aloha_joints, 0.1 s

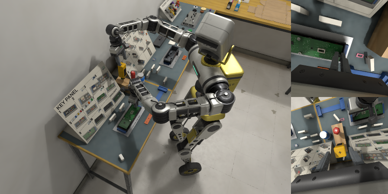R joints 100 43 -87 75 -74 106 72, 491 -249 1109, -17 12 -98, 59 81 -1, 58. L joints 85 3 -103 78 87 -75 40, 433 -47 899, 0 0 -100, -59 -81 0, 8. Torso joints 461. Base. Camera 519 721 1960, -12 -61 -78, -99 16 2
[1.475, 0.051, -1.806, 1.361, 1.524, -1.316, 0.702, 0.07, 1.742, 0.748, -1.514, 1.311, -1.296, 1.844, 1.249, 0.53, 0.461, 0.000, 0.000, 0.000]

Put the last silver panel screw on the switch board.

[1.479, 0.052, -1.801, 1.360, 1.527, -1.322, 0.699, 0.05, 1.743, 0.747, -1.514, 1.310, -1.295, 1.845, 1.249, 0.53, 0.461, 0.000, 0.000, 0.000]
